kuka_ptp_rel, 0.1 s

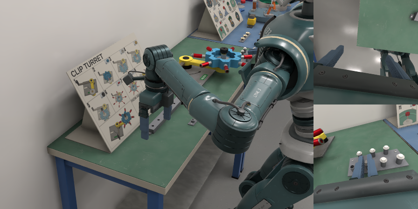R joints 71 102 -124 92 -114 -37 16, 369 -584 45, 95 6 -31, 7 -100 2, 10. L joints 112 98 -100 125 -86 101 -152, 301 417 181, 1 0 -100, 0 -100 0, 110. Torso joints 416. Base. Camera -200 1233 798, 45 -74 -50, -85 -53 1

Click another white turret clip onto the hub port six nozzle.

R: PTP_REL {A1 -0.28, A2 0.79, A3 1.19, A4 0.67, A5 -0.92, A6 0.83, A7 0.76}
R: GRIP(0.5)
